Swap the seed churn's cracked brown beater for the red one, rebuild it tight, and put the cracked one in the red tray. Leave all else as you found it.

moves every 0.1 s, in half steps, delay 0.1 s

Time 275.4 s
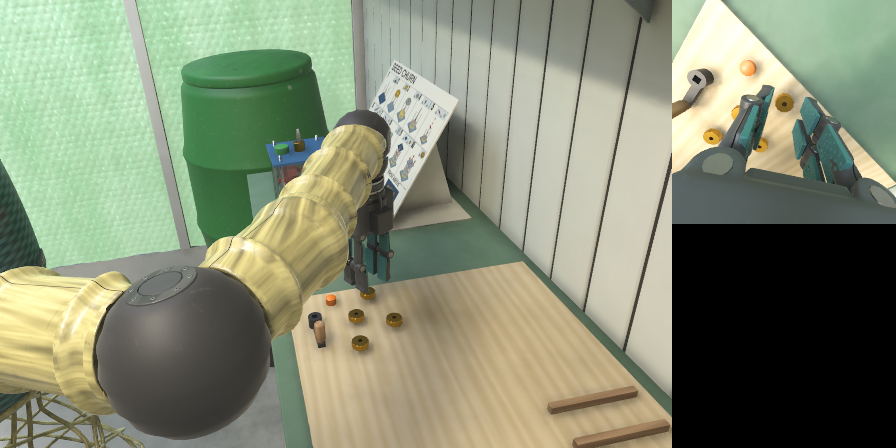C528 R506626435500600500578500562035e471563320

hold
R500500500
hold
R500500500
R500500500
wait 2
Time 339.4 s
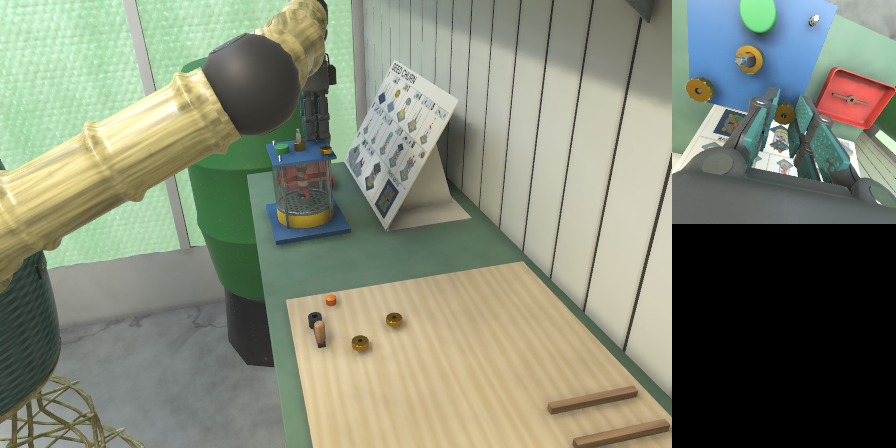C528 R485593527500600500487500599022e474539407

R500498500500606500500e486470502
R500498500498608501500
R500498500498608501500e482468504
R500498500500606500500
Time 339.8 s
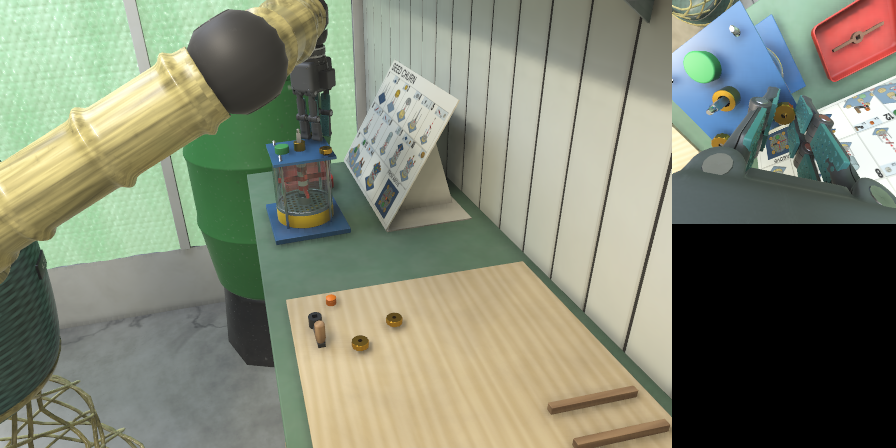C528 R485593527499600500562500579022e471532407

R500498500500606500500e482466504
R500498500498606501500
R500498500498608501500e477464508
R498498501498608501500
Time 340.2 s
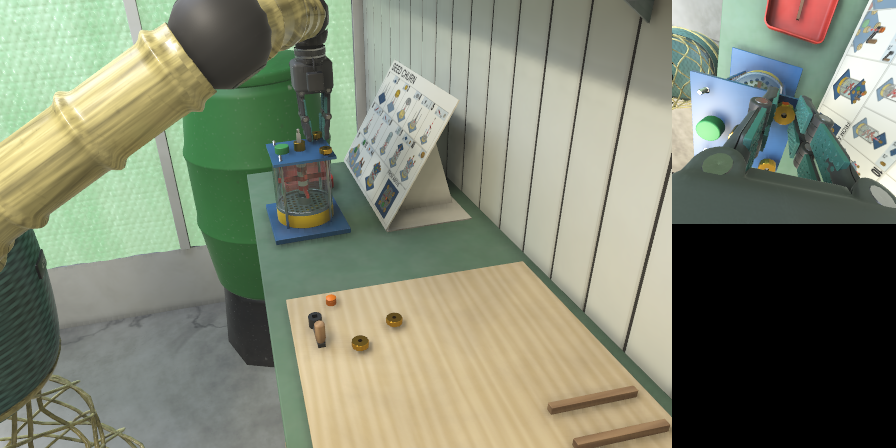C528 R485593527500600500600500501022e466523408

R498498501498610501500e472462511
R498498501498610501500
R498498501498612501500e468460513
R498498501500612500500
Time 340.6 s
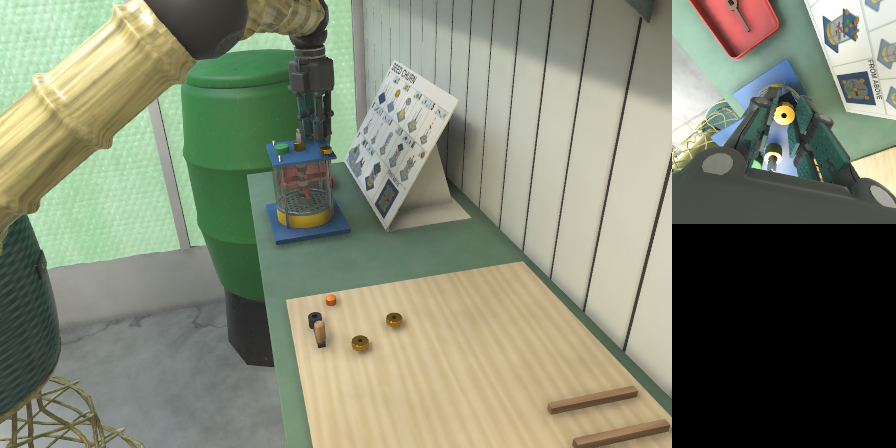C528 R485593527500600500568500427022e459515411

R498498501501612502500e463458516
R498498501501612502500
R498498501500612500500e458460520
R496498501500612500500
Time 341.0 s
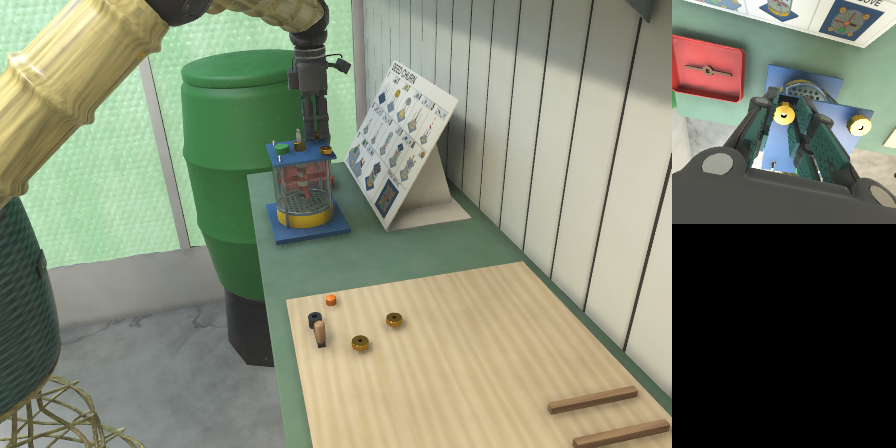C528 R485593527500600500492500400022e451505415

R496498501500612500500e452462528
R496498501500612500500
R497498503500612500500e446464535
R497498503500594500510
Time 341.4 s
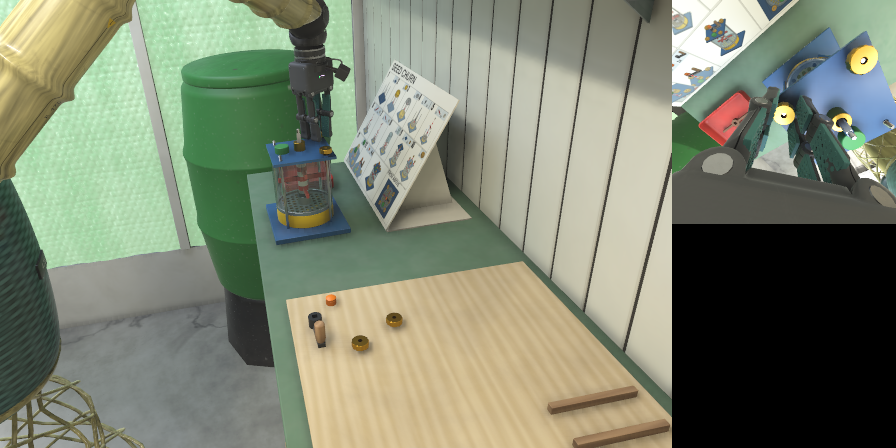C528 R485593527500600501427501432022e443499419

R497498503500552500500
hold
hold
R501500497500482500500
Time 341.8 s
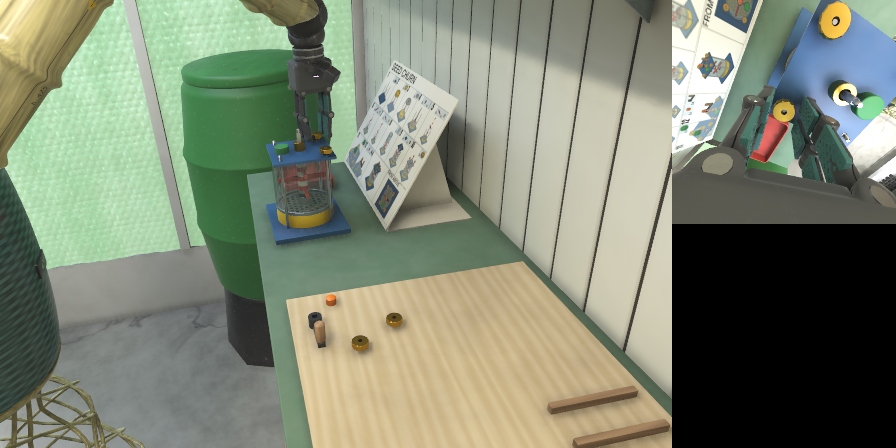C528 R485593527500600500409501460032e436495424

R500500500500440500500e535520478
R500500500500402500500
R502500499500388500500e554538467
R501500497500388500500
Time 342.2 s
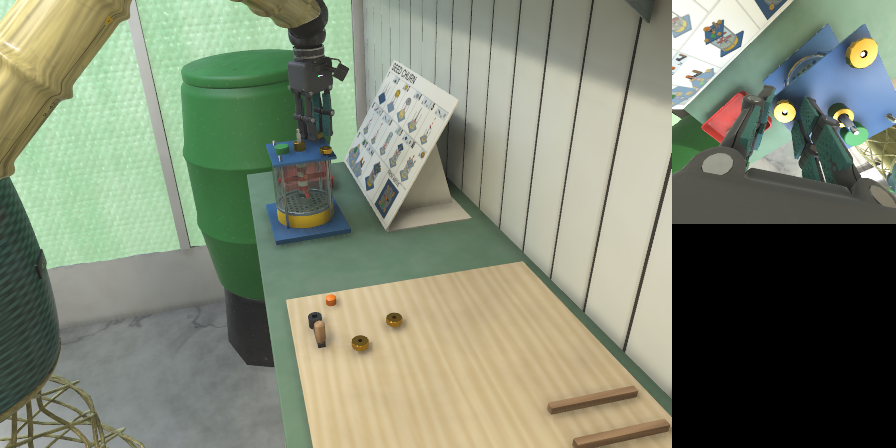C528 R485593527500600501440500420032e442499420

R498500501500388500500e550542473
R498500501499388498500e549544475
R502502499499390498500
R500500500500388500500e541544482
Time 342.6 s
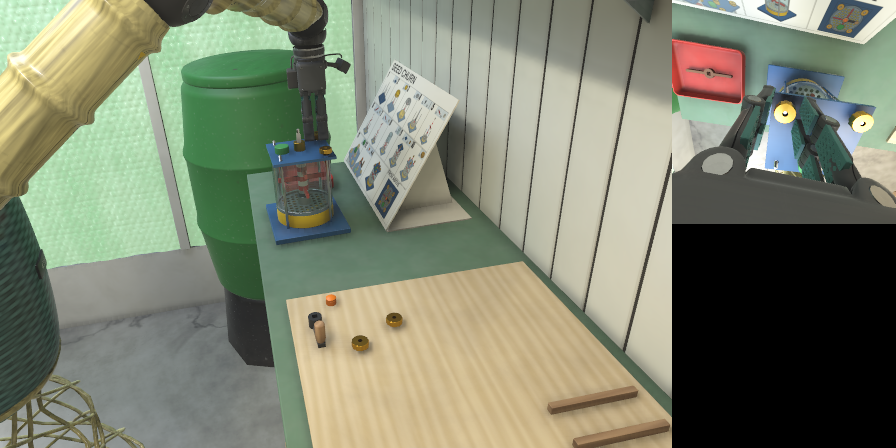C528 R485593527500600500519500402032e453508414

R498500501500388500500
R500502500500388500500e535544486
R500500500500388500500
R500500500500390500500e530542490
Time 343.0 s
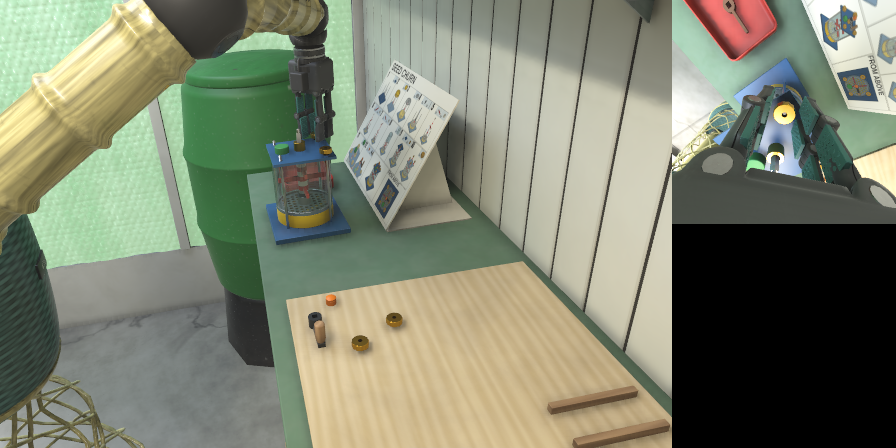C528 R485593527500600500586500448032e461516410

R498500501500392500500
R500500500500392500500e525540494
R500500500500392500500e525540494
R500502500499394498500
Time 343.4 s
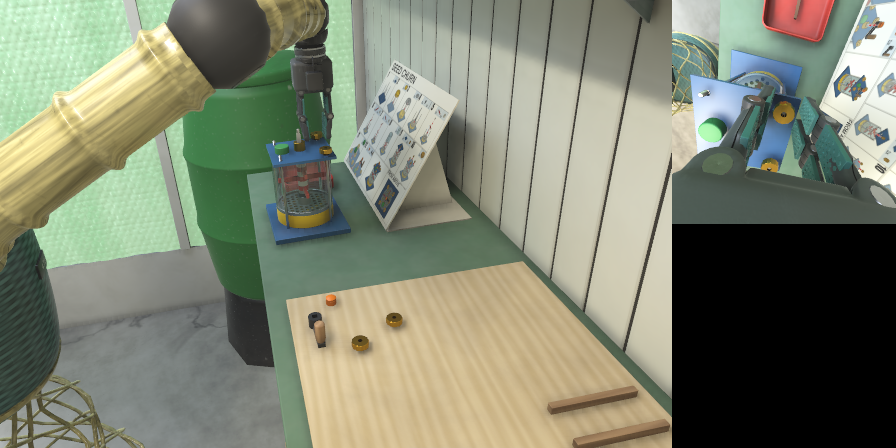C528 R485593527499600500593501536032e468527408

R498502501499394498500e518534498
R496500501500394500500
R500500500500394500500e518536496
R502498499500394500500
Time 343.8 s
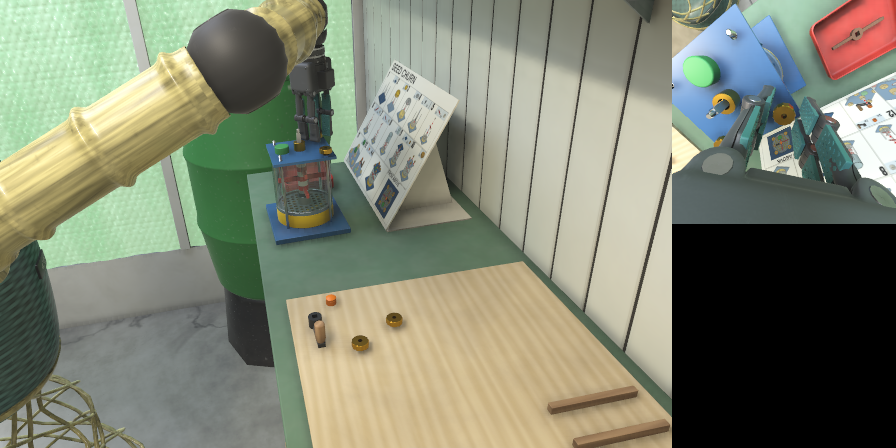C528 R485593527500600500548500588032e471532407

R499502498500394500500e515532499
R498500501500392500500e515534499
R500502500500392500500
R501500502500394500500e511528501
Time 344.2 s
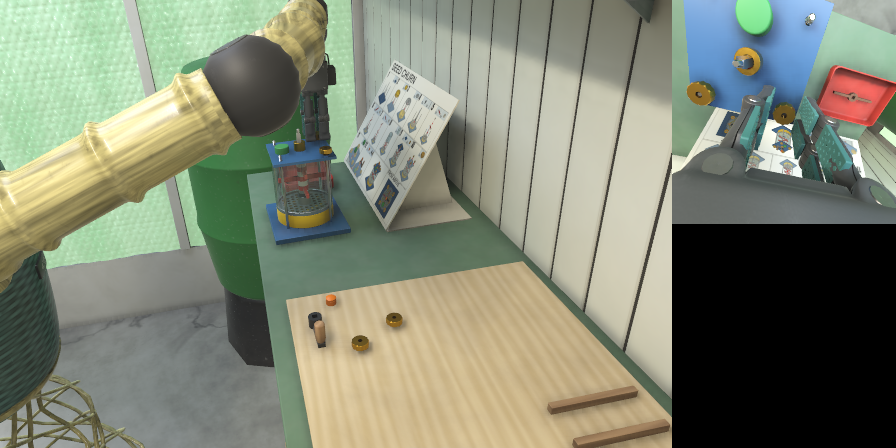C528 R485593527500600500471500596032e474539407

R498500501500394500500
R500500500500394500500e509528501
R500500500500420500500
R500502500500464500500
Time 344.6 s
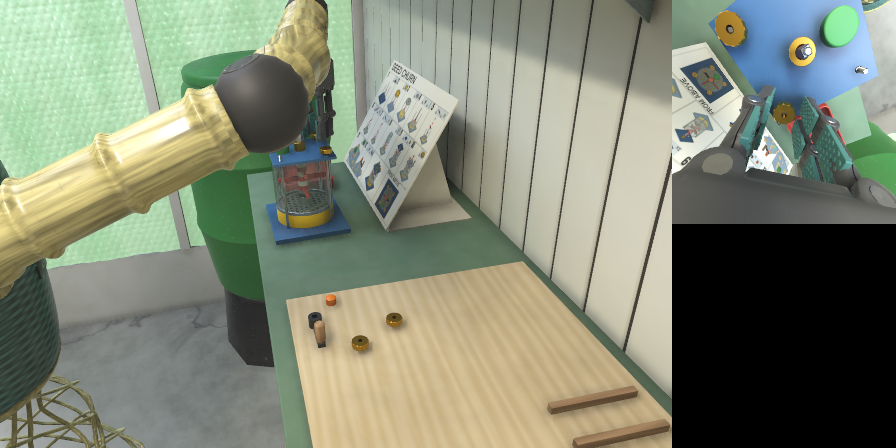C528 R485593527500600500412500548032e476545407

R498498501
R498500501500500500485
hold
R500500500
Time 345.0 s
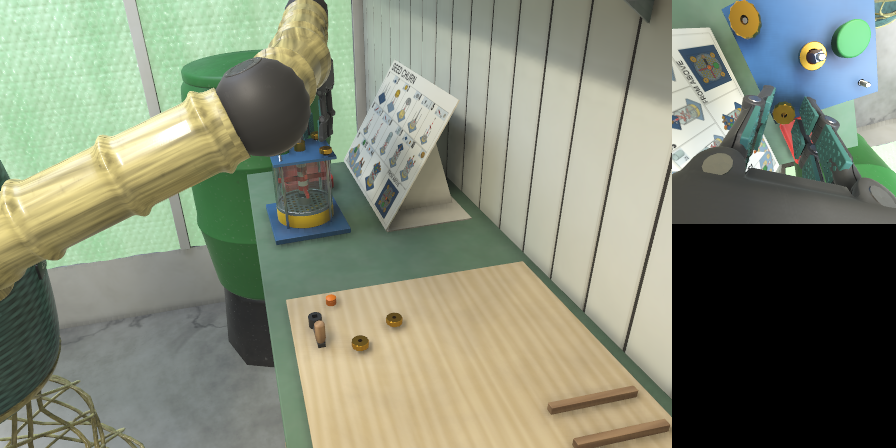C528 R485593527500600500409500541028e476546407

hold
hold
hold
R500498500500544500490e497492499
R500498500500588500500e494480500
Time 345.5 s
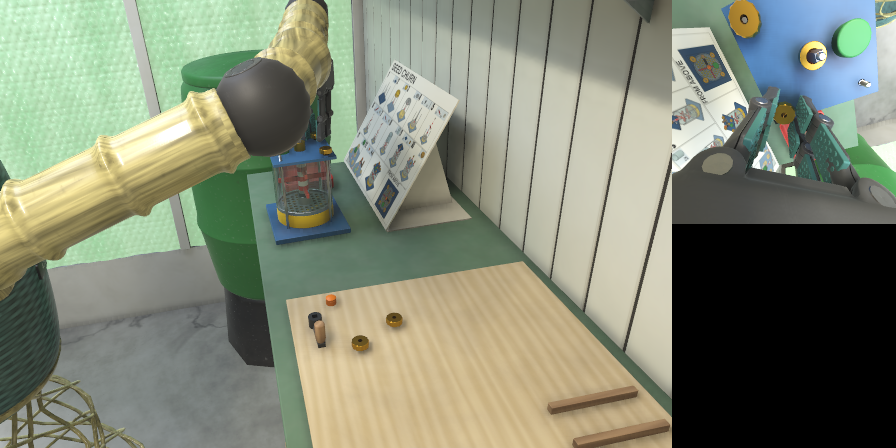C528 R485593527500600500410500544022e476546407

R500498500500606500500e491474499
R500498500500608500500e491474499
R500498500500608500500
R500498500500606500500e487470500
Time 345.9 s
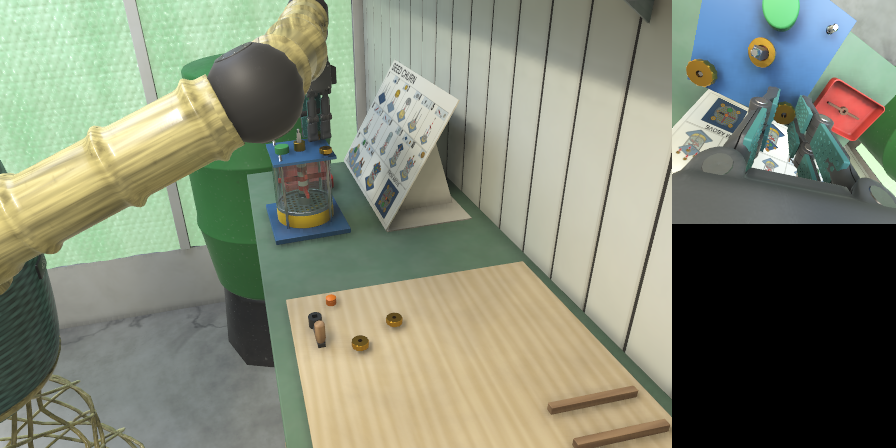C528 R485593527500600500467500595022e475542407

R498498501498606501500e487472504
R498498501498606501500e486470502
R498498501498606501500e484468503
R498498501498608501500e482468504
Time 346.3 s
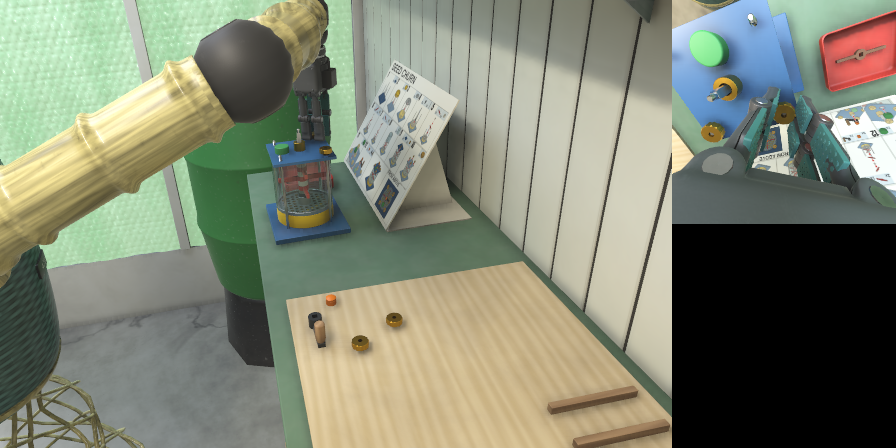C528 R485593527500600500553500585022e471533407

R498498501498608501500
R498498501498606501500e481466506
R498498501498606501500
R498498501498606501500e479466507
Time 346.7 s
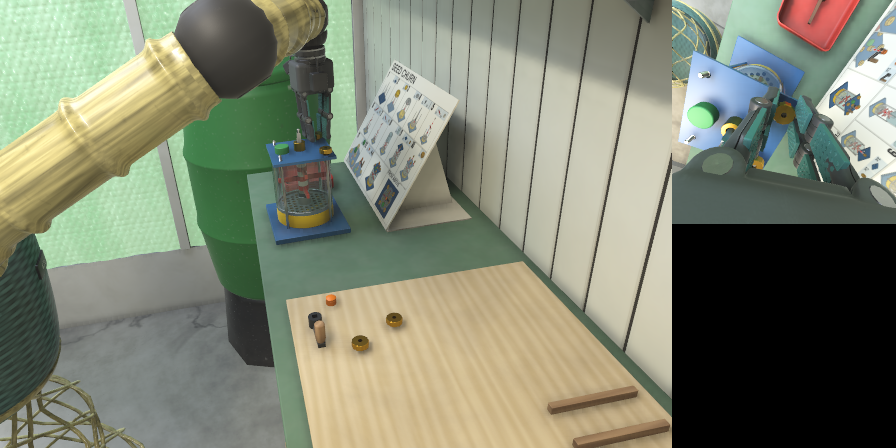C528 R485593527500600500595500531022e468528408

R498498501501608502500
R498498501501610502500e473460509
R498498501499612503500e472462511
R498498501499612503500e470462512
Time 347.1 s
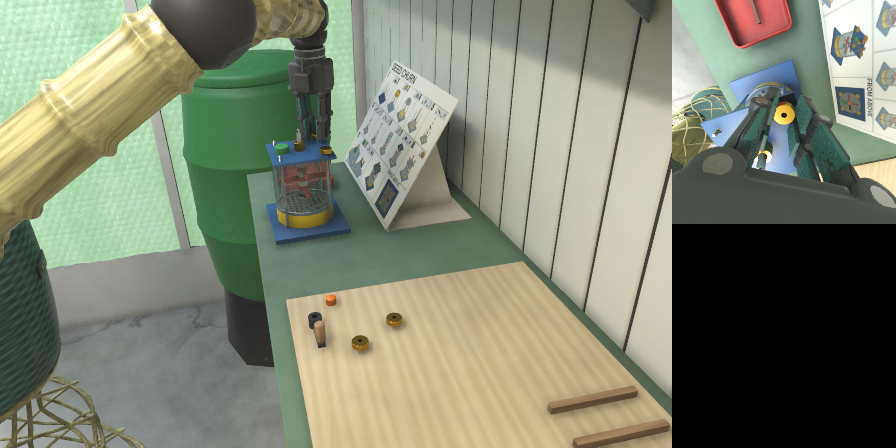C528 R485593527500600500588500452022e463519409

R498498501500612500500e467460515
R498498501500612500500
R498498501500612500500e462458519
R499498503500612500500
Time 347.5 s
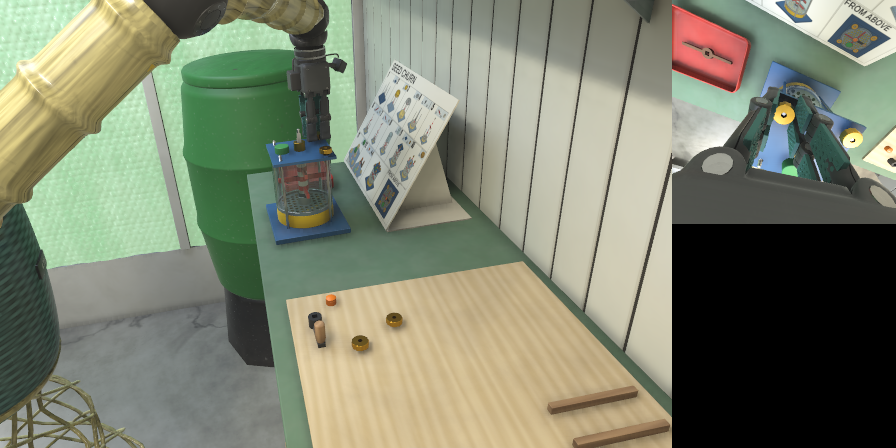C528 R485593527500600501513501401022e454509413

R499498503500612500500e456460525
R499498503500612500500
R499498503500612500500e451462529
R497498503498612501500
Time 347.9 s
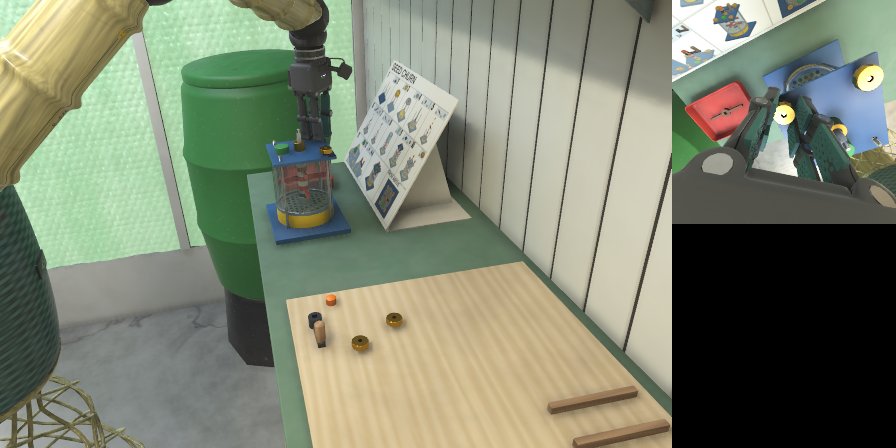C528 R485593527500600501443501418022e446502417

R499498503498594501510e455472530
R499498503500552500500
hold
hold
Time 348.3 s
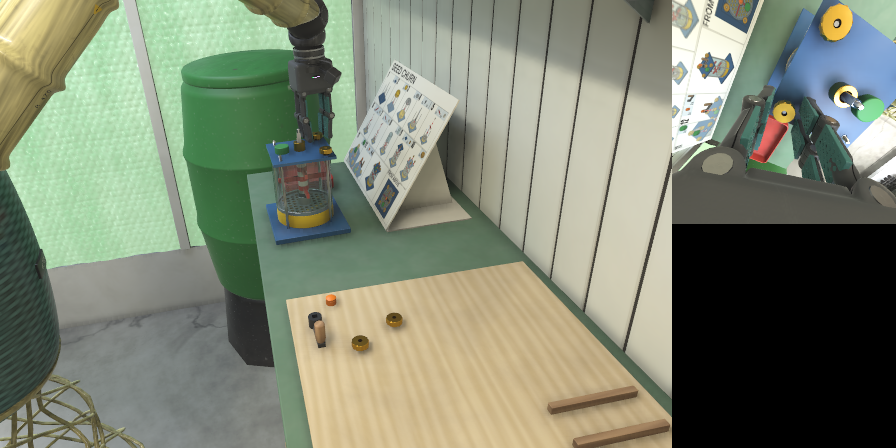C528 R485593527500600501409501459032e438496423

R499500498500482500500
R498500501500440500500
R500500500500404500500e548532472
R502500499500390500500
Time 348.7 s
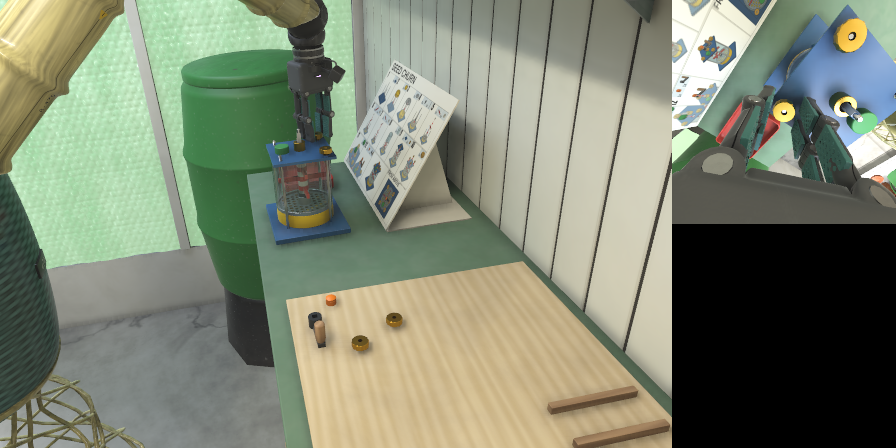C528 R484593527500600501424501435032e440497421

R502500499500388500500e553542470
R498500501499388498500
R498500501499388498500e547544476
R499500498500388500500
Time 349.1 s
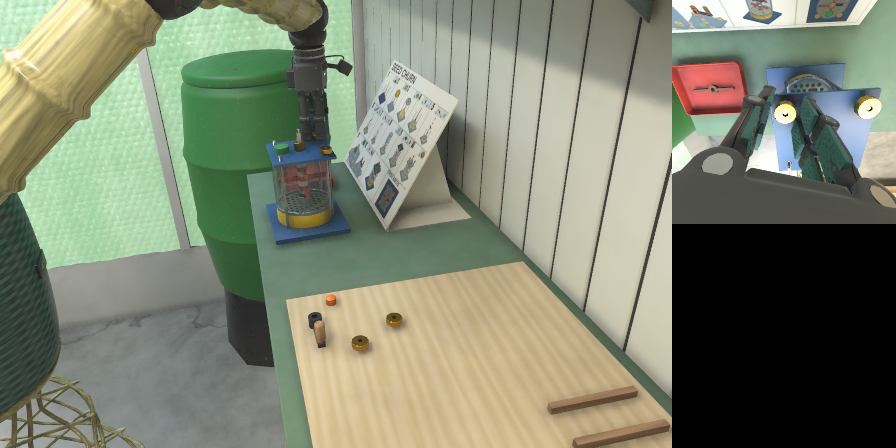C528 R485593527500600500498500400032e451506415

R501502497500388500500e541544482
R500500500500388500500
R499500503500388500500e534544489
R500500500500388500500e534546489
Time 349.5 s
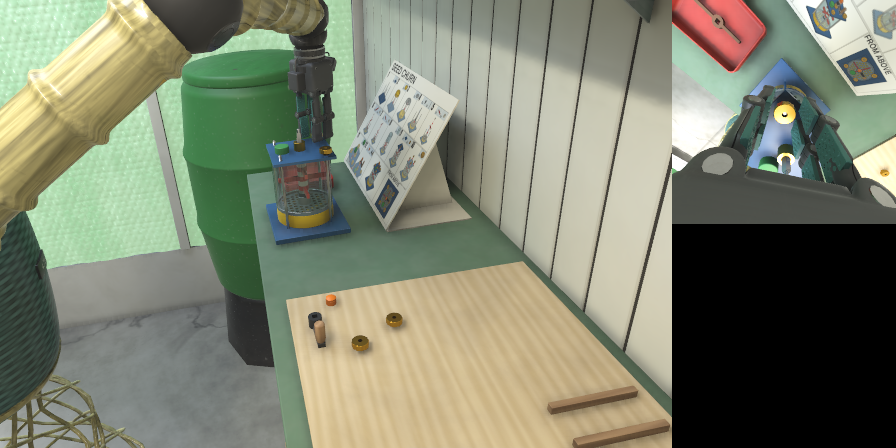C528 R485593527500600500573500432032e459515411

R501502497500388500500
R500500500499392498500e525540494
R498500501499394498500
R498502501500394500500e523538494
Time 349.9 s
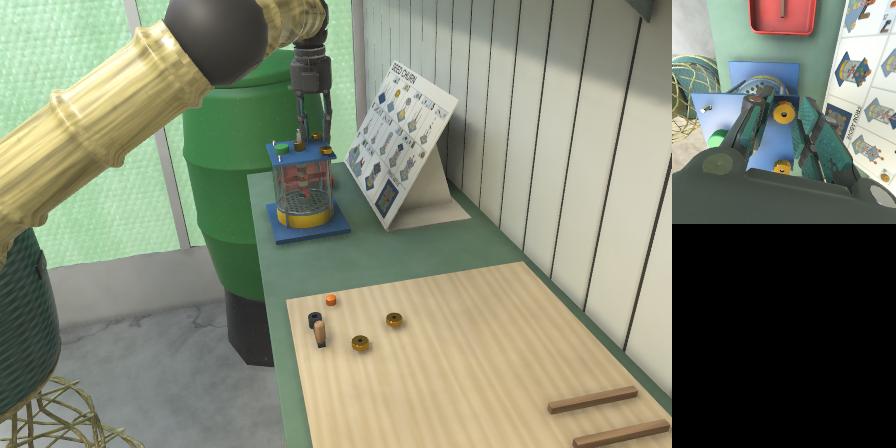C528 R485593527500600500600500507032e466524408

R500500500500394500500
R500502500500392500500e520538498
R498500501500392500500
R500502500500394500500e516534499
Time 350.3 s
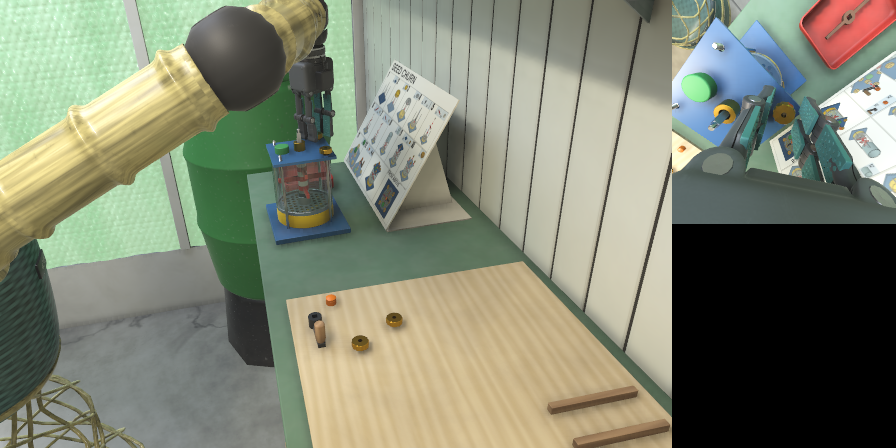C528 R485593527500600500564500576032e470532407

R500500500500394500500
R500500500500394500500e515534499
R500500500499394498500
R500502500500394500500e512530498
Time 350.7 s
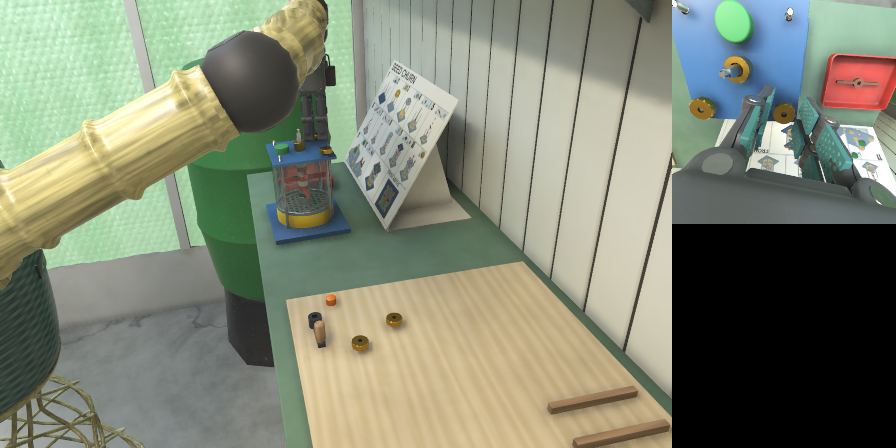C528 R485593527500600499481501598032e474540407

R498500501500392500500
R498500501500392500500e511530501
R498498501500394500500
R500502500500422500500e506520500
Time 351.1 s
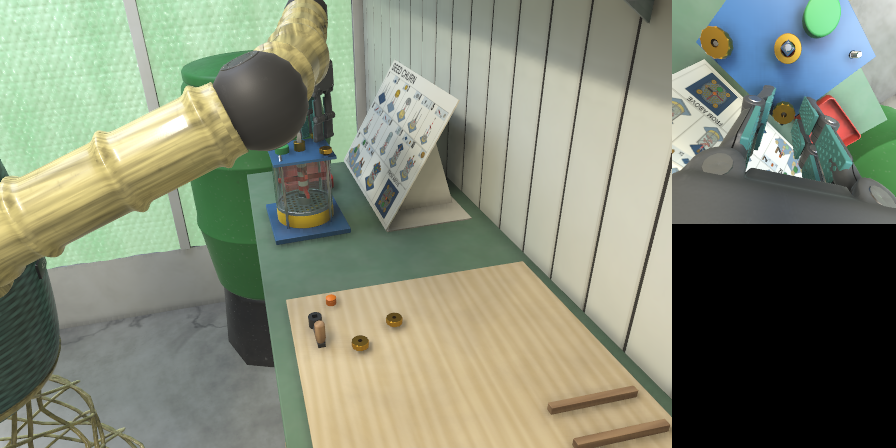C528 R485593527500600500422500563032e476544407

R500500500500464500500
hold
R500498500500500500485
hold
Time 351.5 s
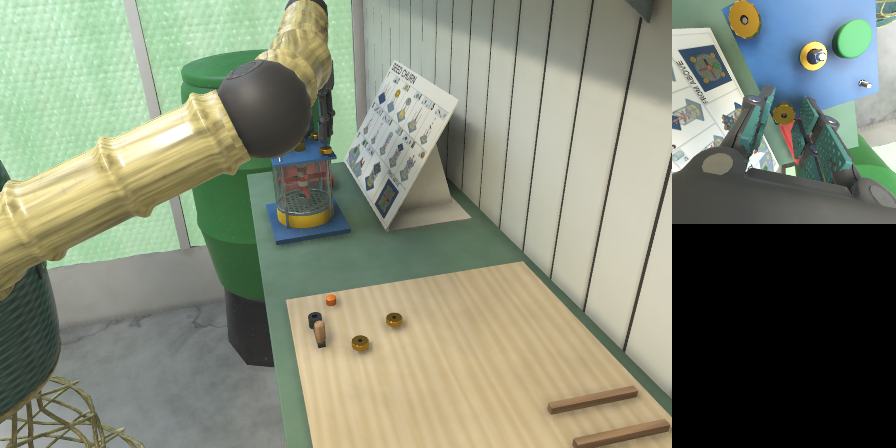C528 R485593527500600500409500541032e477547407

R500500500
hold
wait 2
R500500500500500500490
R500500500500510500500
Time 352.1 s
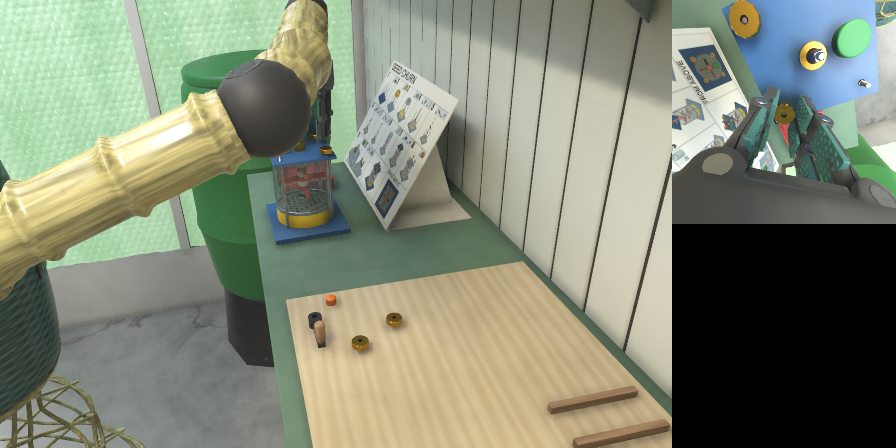C528 R485593527500600500409500541022e476546407

R500500500500548500500e497492499
R500500500500586500500
R500500500500604500500e491476499
R500500500500608500500e491476499
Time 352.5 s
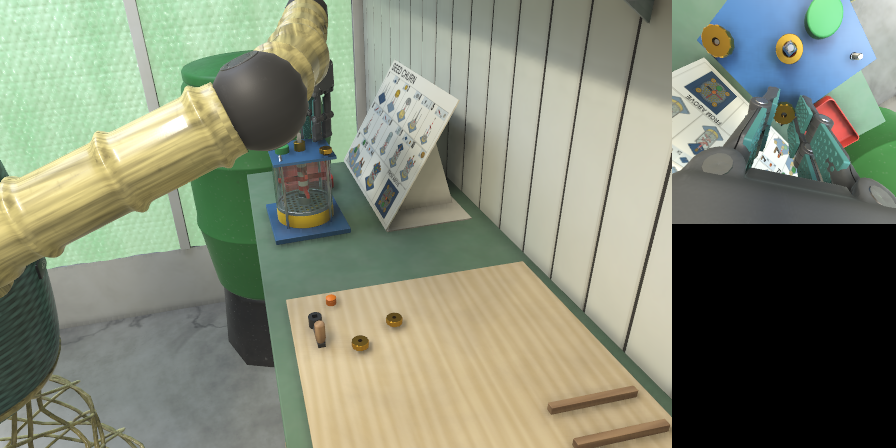C528 R485593527500600500434500575022e476544407

R500500500500608500500e491476499
R500500500500606500500
R500500500500606500500e487470500
R500500500500606500500
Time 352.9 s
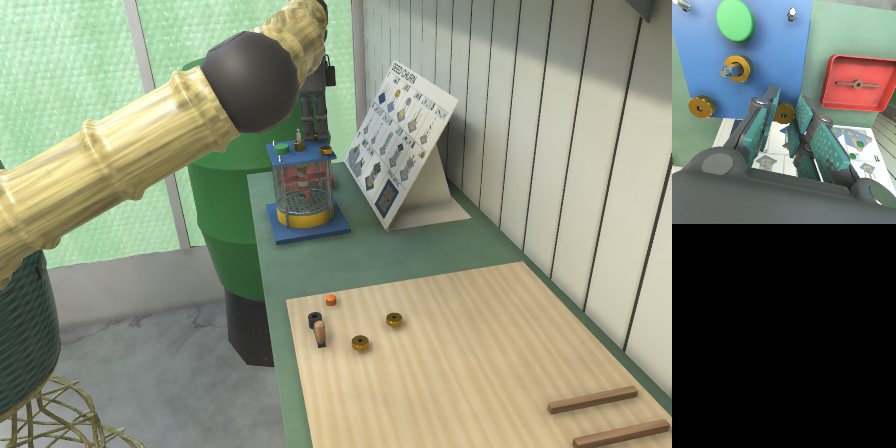C528 R485593527500600500508500600022e474538407

R500500500500606500500e486470502
R500500500500608500500e486472502
R500500500500608500500
R500500500500606500500e482468504
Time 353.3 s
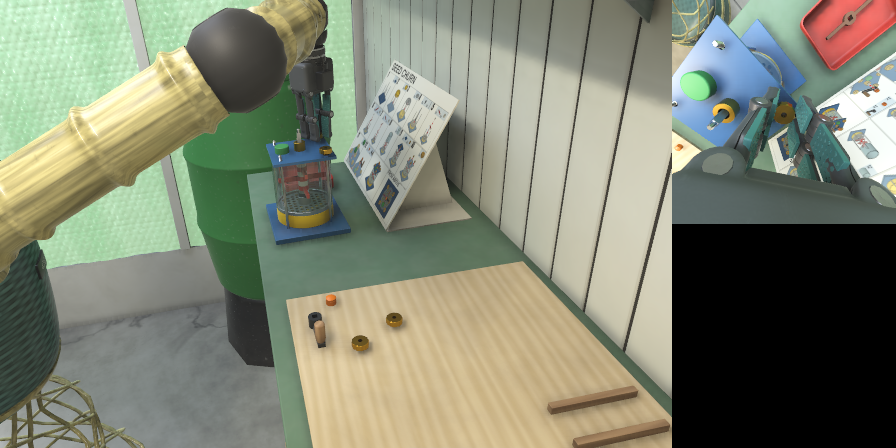C528 R485593527500600500583500556022e469530408

R498500501500606500500
R498500501501608502500e481466506
R498500501501608502500
R498500501499610503500e475464508
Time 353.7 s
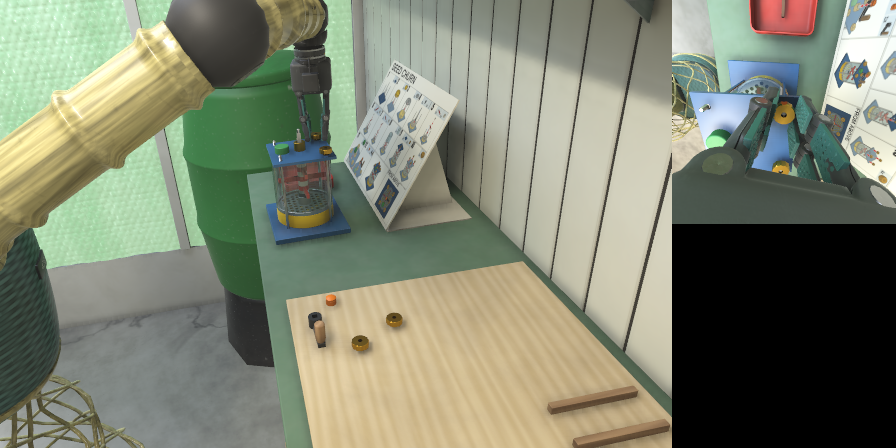C528 R485593527500600500599500489022e466524408

R498500501499612503500
R498500501501612502500e472462511
R498500501500612500500
R498500501500612500500e467462515
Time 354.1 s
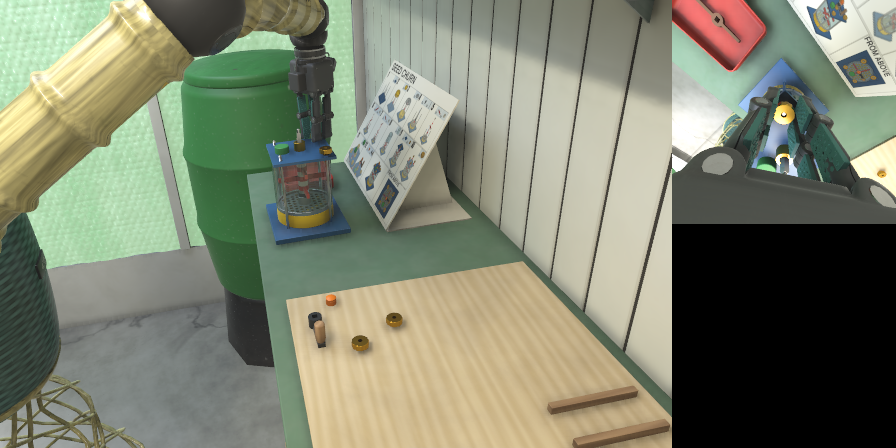C528 R485593527500600500559500419022e460516410

R498500501500612500500
R496500501500612500500e460460520
R496500501500612500500
R496500501501612502500e454460526
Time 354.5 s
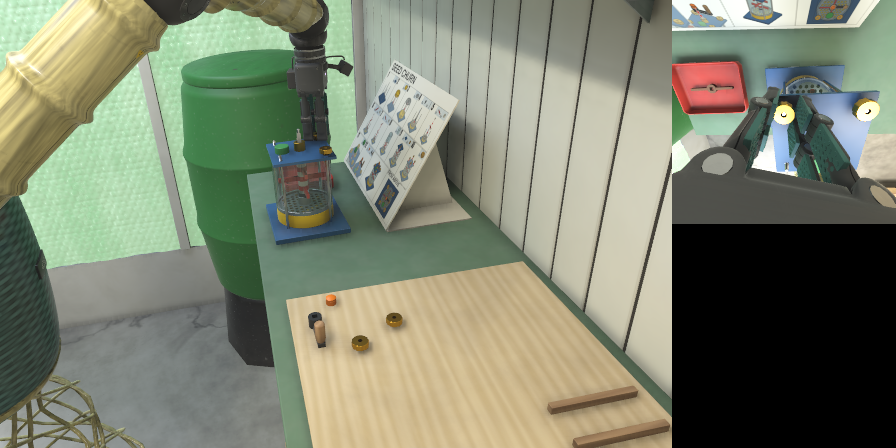C528 R485593527500600500479500402022e452507414

R497500503501612502500
R497500503500610500500e449464531
R497500503498590501510
R497500503498548501500
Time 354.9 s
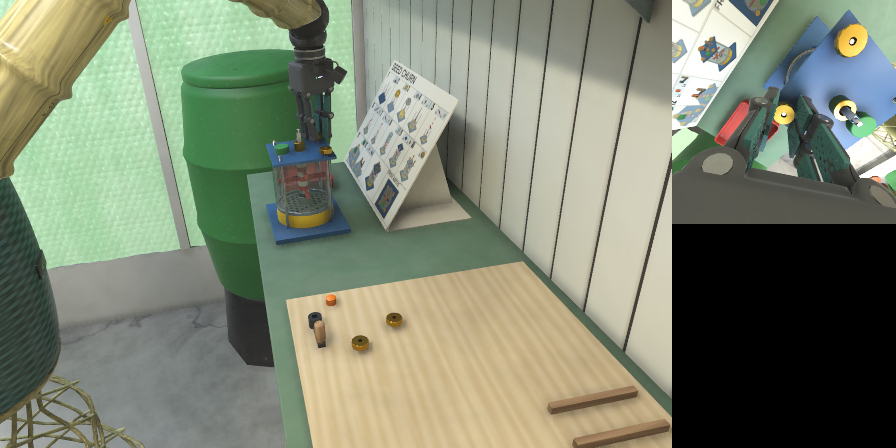C528 R485594527500600501414501448022e442499420

hold
hold
R501498497500478500500
R500500500500434500500e536522475
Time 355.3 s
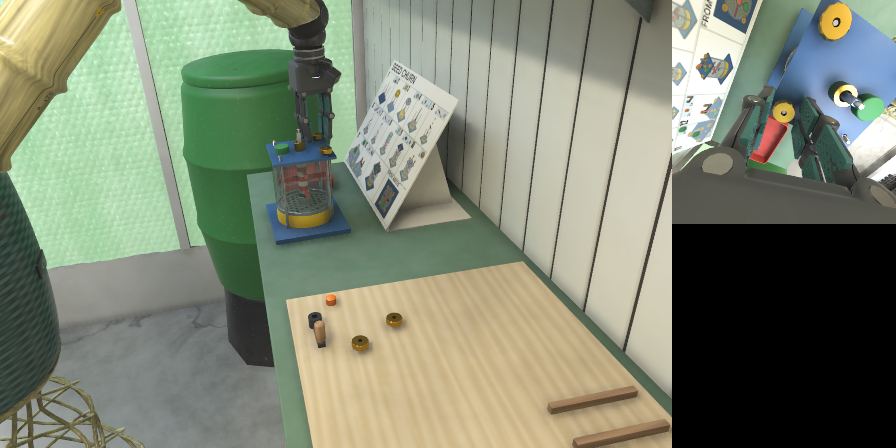C528 R485594527500600500409500458032e439497423

R500500500500400500500
R502502499500390500500e553538468
R500500500500388500500
R500500500502388499500e548542472
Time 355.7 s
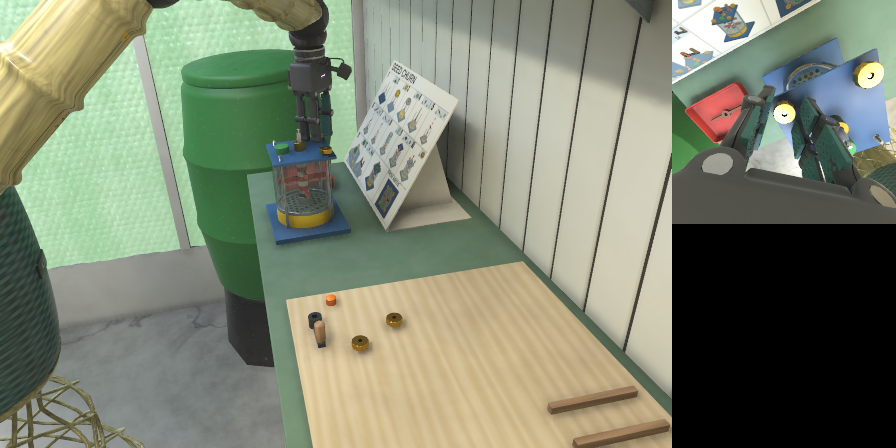C528 R485594527500600500459500409032e447503417

R500500500500388500500e544544475
R499500498500388500500
R500500500500388500500e539544483
R498500501500388500500
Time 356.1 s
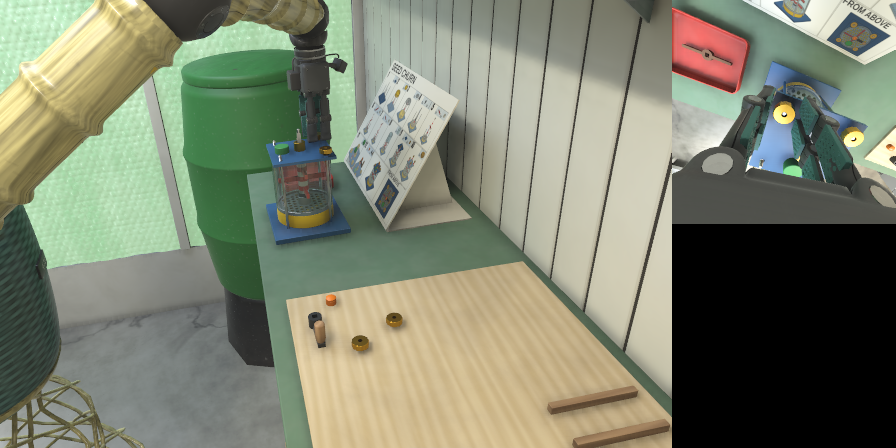C528 R485593527500600500550500414032e459514411

R500502500500388500500e534544487
R500500500500388500500e532544489
R500500500500390500500
R500500500500392500500e525538492
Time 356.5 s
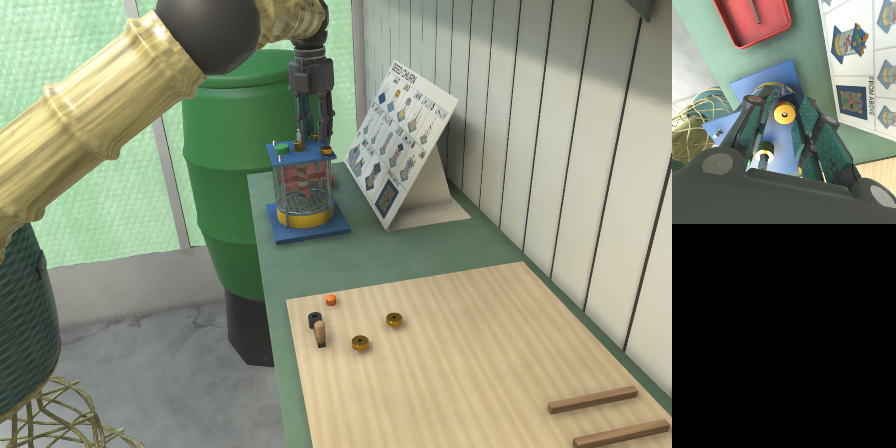C528 R485593527499600500595501469032e464521409

R498500501500392500500
R500502500500394500500e522538495
R498500501500394500500e522538495
R498502501500394500500
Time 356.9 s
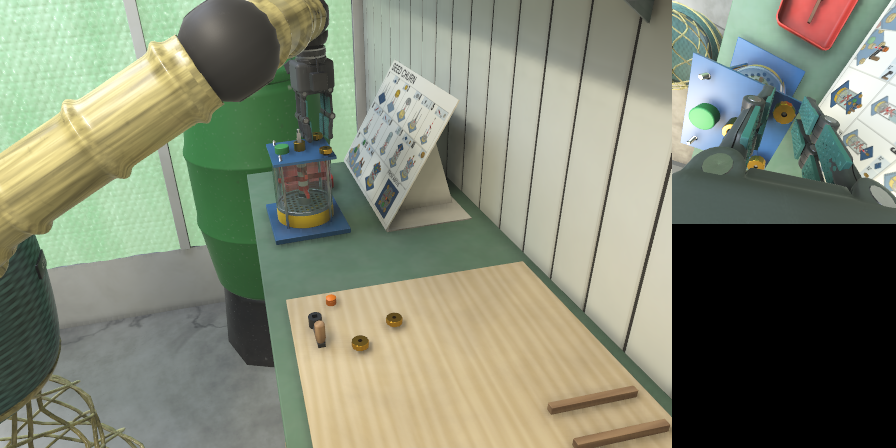C528 R485593527499600500583501555032e470531408

R500500500500394500500e516532497
R500500500502394499500
R500502500502392499500e516534497
R500500500499392498500e515536499
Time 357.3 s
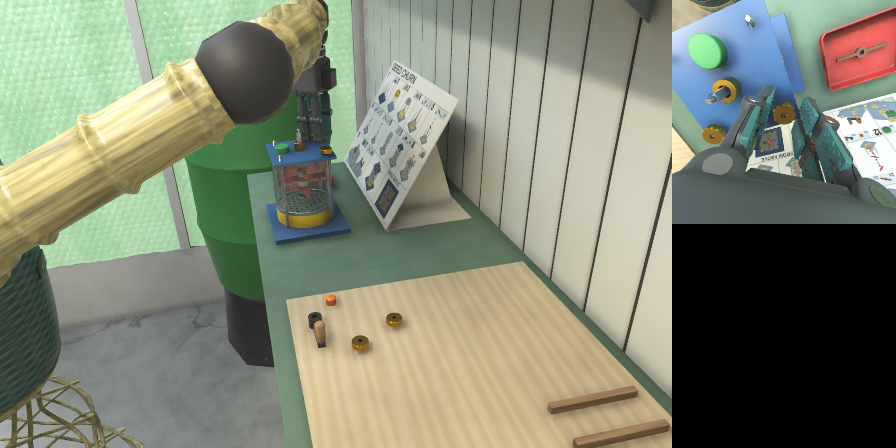C528 R485593527500600500518500598032e473537407

R500500500499394498500
R498500501500394500500e511528501
R498500501500394500500
R500502500500394500500e509526501
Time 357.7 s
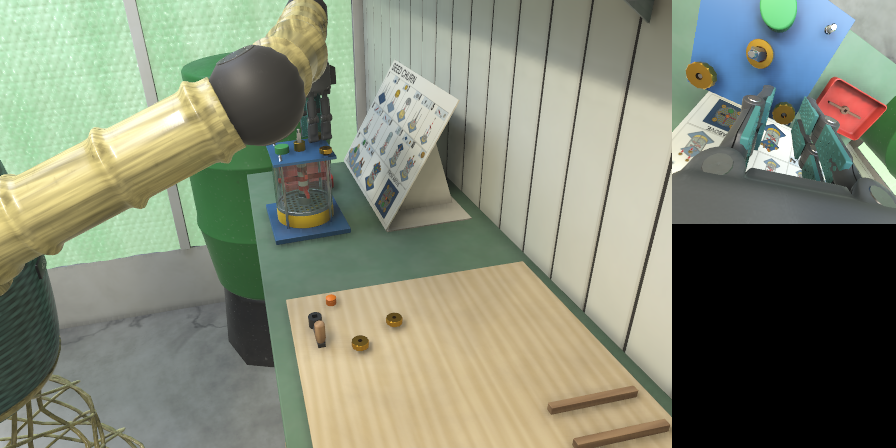C528 R485593527500600500451500587032e475542407

R500500500500394500500e509526501
R500500500500424500500
R500498500500468500500
R498500501
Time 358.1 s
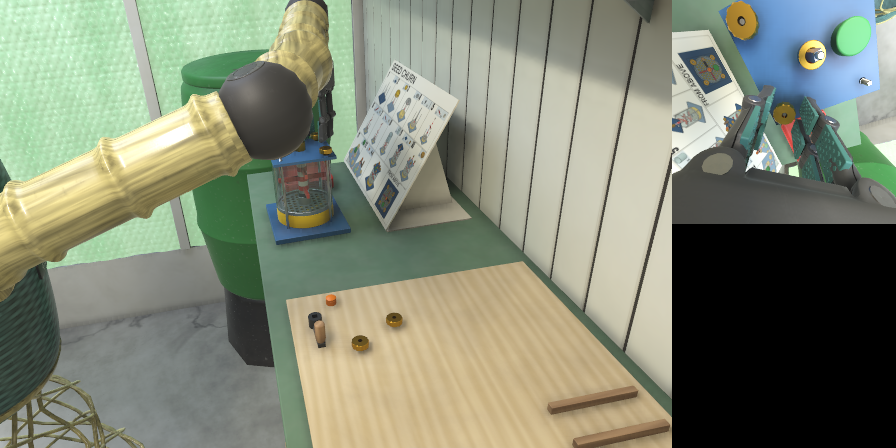C528 R485593527500600500409500541032e477547407

R498500501500500500468
hold
R500500500
hold
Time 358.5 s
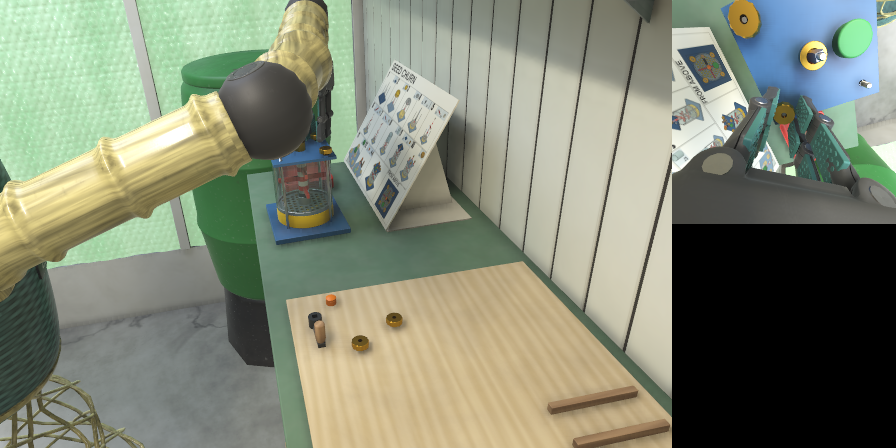C528 R485593527500600500409500541022e477547407

hold
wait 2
R500500500500544500500e498494501
R500500500500588500500
R500500500500606500500e492476501
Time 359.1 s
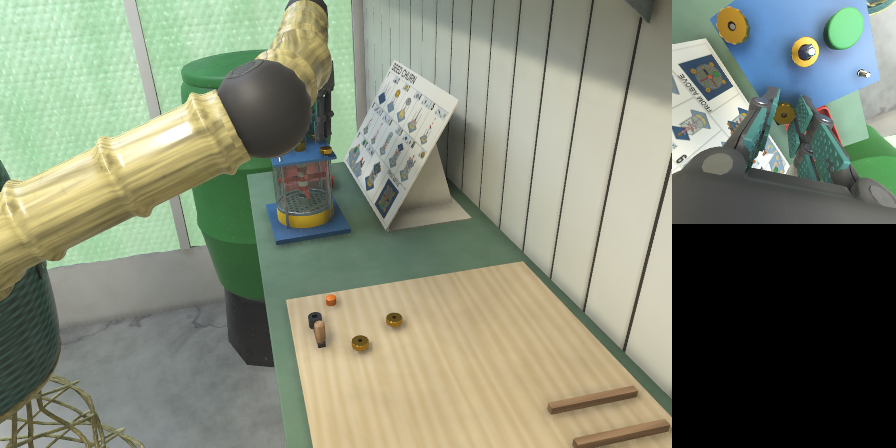C528 R485594527500600500420500560022e477547407

R500500500500606500500
R500500500500606500500e491474503
R500500500498606501500e490476501
R500500500498606501500e488474502
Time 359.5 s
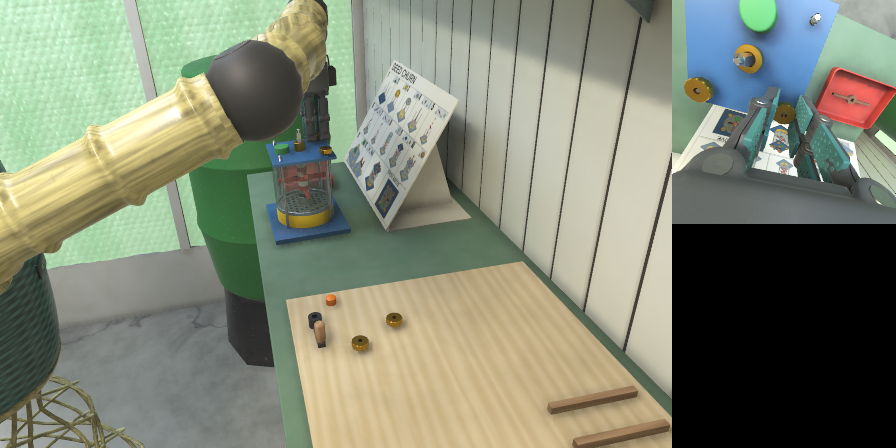C528 R485594527500600500486500599022e475541407

R500500500500608500500
R498500501500608500500e486470502
R498500501498606501500
R498500501498606501500e484468503
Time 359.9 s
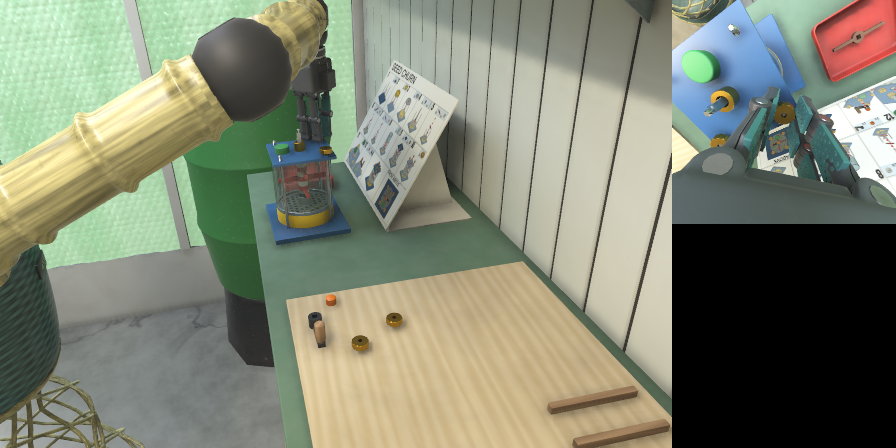C528 R485594527500600500569500573022e471533407

R498500501498606501500
R498500501498606501500e482468504
R498500501498608501500
R498500501498608501500e479468507
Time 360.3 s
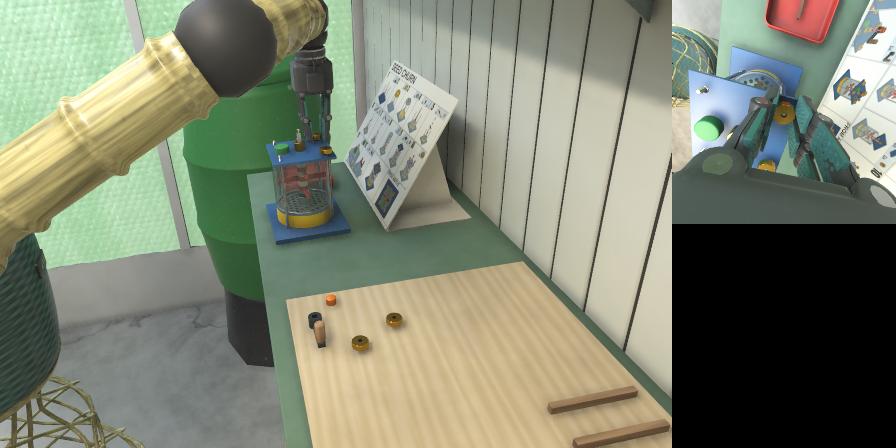C528 R485594527500600500600500502022e467525408

R498500501500602500500
R498500501501578502500
R498500501501552502500
R500500500500498500500
